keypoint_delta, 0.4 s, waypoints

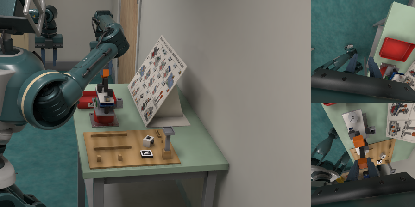R -147 713 1834, 10 94 -33, 98 -3 22, 23. L -396 743 1979, 0 100 -1, 98 1 21, 32. Base. Camera 930, 3 41 91, 100 -7 0

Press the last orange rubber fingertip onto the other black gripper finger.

R495513519534476459488477449 L500500500 B500500500
